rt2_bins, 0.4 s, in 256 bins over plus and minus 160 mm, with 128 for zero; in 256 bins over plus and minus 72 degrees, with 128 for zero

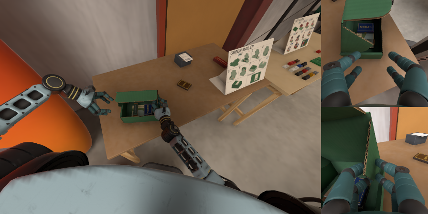R 486 96 116, 88 44 -17, 43 -90 -10, 0, tips 18 -7 131, 19 8 131, -19 8 131, -19 -6 130. L 379 343 158, 16 -62 -77, -97 -24 0, 56, tips 19 36 131, 19 -36 131, -19 -36 131, -19 36 131. Base. Head 10 57. Camera 120 14 634, 54 9 -84, 17 -98 0

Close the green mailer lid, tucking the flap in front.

0 128 128 128 128 128 128 255 128 128 128 128 128 128 128 128 128 128 128 128 148 101 183 125 139 128 127 128 128 128 128 128 128 128 128 128 128 128 128 128 128 128 128 128
